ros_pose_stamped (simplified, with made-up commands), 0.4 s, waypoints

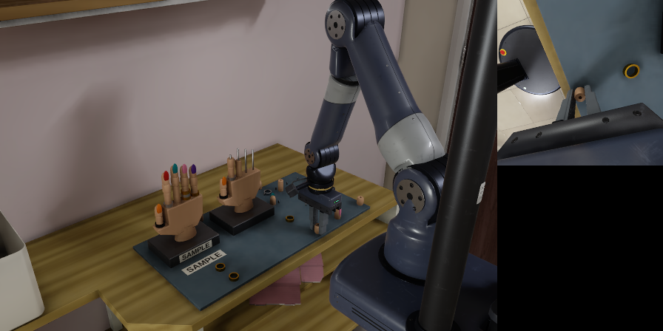R 384 -54 27, 0 0 -100, 100 1 0, 20. Base. Camera -308 746 745, 69 -56 -45, -64 -77 -3
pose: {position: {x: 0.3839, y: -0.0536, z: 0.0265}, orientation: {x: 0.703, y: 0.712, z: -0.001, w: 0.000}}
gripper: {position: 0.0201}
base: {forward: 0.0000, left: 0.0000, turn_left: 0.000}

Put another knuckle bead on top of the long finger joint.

pose: {position: {x: 0.3843, y: -0.0542, z: 0.0361}, orientation: {x: 0.703, y: 0.712, z: 0.000, w: 0.001}}
gripper: {position: 0.0002}
base: {forward: -0.0001, left: 0.0002, turn_left: 0.000}
